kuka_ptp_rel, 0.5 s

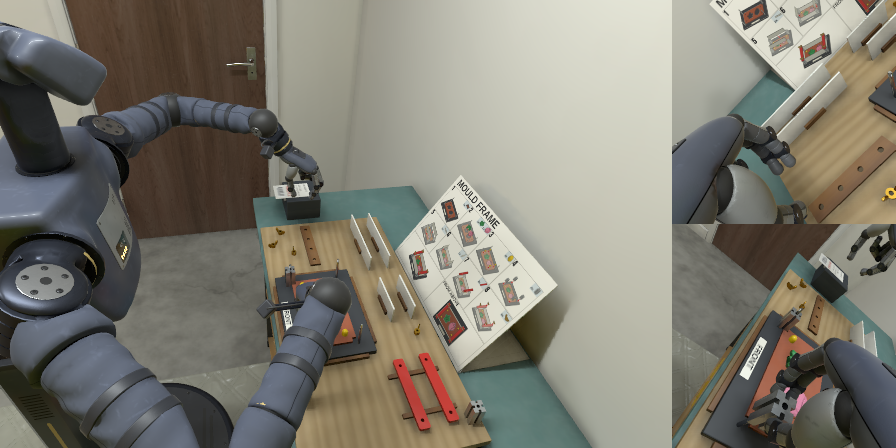R joints 65 51 -71 110 97 -63 -38, 455 -113 134, 1 2 -100, 2 100 2, 18, tips 15 30 124, 24 64 125, 6 64 125, -10 42 56, -22 42 51. L joints 60 70 -58 117 64 -66 34, 521 295 183, 0 0 -100, -98 22 0, 33, tips 15 -23 125, 24 -71 125, 7 -71 125, -10 -40 66, -22 -39 59. Torso joints 708. Base. Camera 328 -667 847, 23 75 -62, 97 -24 7

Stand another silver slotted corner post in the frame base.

R: PTP_REL {A1 -4.31, A2 -0.62, A3 -1.42, A4 -2.00, A5 -2.73, A6 3.32, A7 -3.01}
R: GRIP(3.7)
L: GRIP(33.2)
